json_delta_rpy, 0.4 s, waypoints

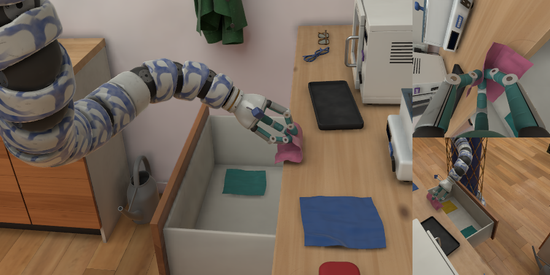R 717 -86 948, 60 -57 -56, -37 42 -83, 3, tips 0 -7 146, 8 7 147, -9 7 147. Camera -8 -840 1557, 47 73 -50, 81 -58 -8

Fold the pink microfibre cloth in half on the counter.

{"arm": {"position": {"x": -8.6, "y": 8.1, "z": -5.9}, "rotation": {"roll": -3.9, "pitch": -4.5, "yaw": 0.2}, "grip": 0.00, "thumb": {"thumb_x": 0.0, "thumb_y": 3.7, "thumb_z": -1.9}, "index": {"index_x": -0.4, "index_y": -2.2, "index_z": -0.7}, "middle": {"middle_x": -0.6, "middle_y": -1.8, "middle_z": -1.0}}}
